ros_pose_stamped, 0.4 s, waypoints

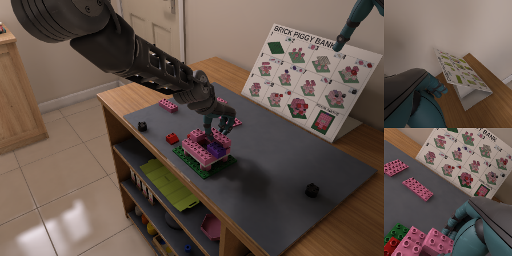R 152 -105 89, -3 1 -100, 3 100 1, 26, tips 15 24 124, 24 65 126, 7 65 125, -10 42 56. L 459 -29 406, 0 0 -100, -100 0 0, 96, tips 15 12 123, 21 -106 124, 4 -106 125, -13 -107 122. Base. Camera 680 -590 614, -66 49 -58, 60 80 -1
right_pose: {position: {x: 0.1521, y: -0.1048, z: 0.0886}, orientation: {x: -0.014, y: -1.000, z: -0.004, w: 0.013}}
right_gripper: {position: 0.0258}
right_thumb: {thumb_x: 0.0150, thumb_y: 0.0245, thumb_z: 0.1242}
right_index: {index_x: 0.0236, index_y: 0.0651, index_z: 0.1257}
right_middle: {middle_x: 0.0067, middle_y: 0.0655, middle_z: 0.1253}
right_ring: {ring_x: -0.0098, ring_y: 0.0423, ring_z: 0.0561}
left_pose: {position: {x: 0.4588, y: -0.0288, z: 0.4064}, orientation: {x: 0.707, y: -0.707, z: 0.000, w: 0.000}}
left_gripper: {position: 0.0960}
left_thumb: {thumb_x: 0.0151, thumb_y: 0.0120, thumb_z: 0.1231}
left_index: {index_x: 0.0211, index_y: -0.1057, index_z: 0.1242}
left_middle: {middle_x: 0.0040, middle_y: -0.1062, middle_z: 0.1253}
left_ring: {ring_x: -0.0125, ring_y: -0.1069, ring_z: 0.1216}
base: {forward: 0.0000, left: 0.0000, turn_left: 0.000}

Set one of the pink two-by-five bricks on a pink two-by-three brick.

right_pose: {position: {x: 0.1522, y: -0.1067, z: 0.0867}, orientation: {x: -0.014, y: -1.000, z: -0.004, w: 0.013}}
right_gripper: {position: 0.0108}
right_thumb: {thumb_x: 0.0181, thumb_y: 0.0522, thumb_z: 0.1144}
right_index: {index_x: 0.0216, index_y: 0.0506, index_z: 0.1213}
right_middle: {middle_x: 0.0059, middle_y: 0.0519, middle_z: 0.1199}
right_ring: {ring_x: -0.0097, ring_y: 0.0415, ring_z: 0.0565}
left_pose: {position: {x: 0.4588, y: -0.0289, z: 0.4063}, orientation: {x: 0.707, y: -0.707, z: 0.000, w: 0.000}}
base: {forward: -0.0001, left: 0.0000, turn_left: 0.000}
